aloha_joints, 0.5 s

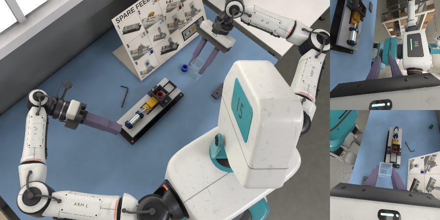R joints 90 60 -81 100 -58 84 -64, 426 -185 165, -14 54 -83, 97 25 0, 40. L joints 87 55 -91 81 -24 107 -10, 350 199 206, -67 -66 -34, -24 -24 94, 30. Torso joints 304. Base. Camera 0 277 1197, 30 -24 -92, -53 -85 4
[1.510, 0.951, -1.585, 1.406, -0.415, 1.865, -0.182, 0.24, 1.576, 1.047, -1.418, 1.744, -1.011, 1.461, -1.115, 0.32, 0.304, 0.000, 0.000, 0.000]

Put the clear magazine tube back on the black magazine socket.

[1.510, 0.952, -1.586, 1.406, -0.414, 1.864, -0.183, 0.24, 1.640, 0.790, -1.402, 1.728, -1.038, 1.389, -0.870, 0.24, 0.305, 0.000, 0.000, 0.000]
